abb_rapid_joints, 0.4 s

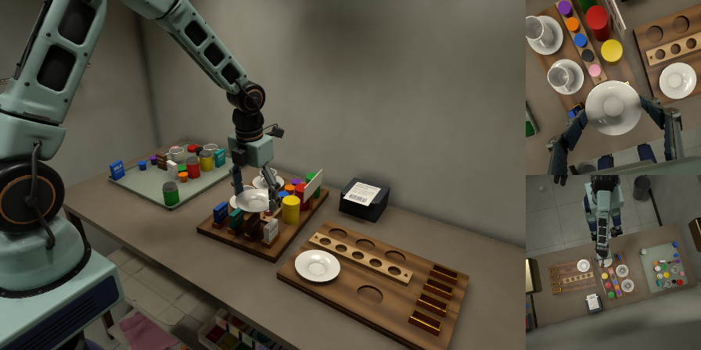R joints 0 30 -14 111 14 35 -18, 501 -89 926, 9 0 -100, -8 -100 0, 107. Torso joints 386. Base. Camera -110 -559 1424, 71 52 -49, 58 -81 -1
MoveAbsJ [-0.2,30.4,-13.8,111.5,13.6,34.5,-17.8], vmax, fine, tool0;
g_MoveTo 107.5;
Set_torso [385.7];
Set_base [0.0,0.0,0.0];

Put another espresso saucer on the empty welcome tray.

MoveAbsJ [13.2,33.1,-12.6,106.2,13.9,37.4,-30.8], vmax, fine, tool0;
g_MoveTo 106.5;
Set_base [0.0,-0.1,0.0];
